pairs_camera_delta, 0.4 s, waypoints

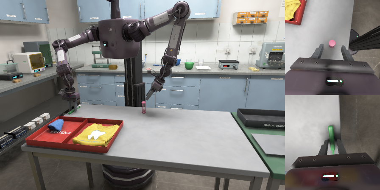R -498 101 1271, 2 95 32, -97 -5 22, 30. L 34 10 1191, -56 77 32, 10 -32 94, 60. Base. Camera 509, -2 -95 -32

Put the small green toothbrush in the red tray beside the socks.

R: position x=+0 y=+5 z=+1 rotation rx=+0.2 ry=+0.0 rz=+0.0 | L: position x=+0 y=+0 z=+0 | base forward=+0 left=+0 turn_left=+0.0
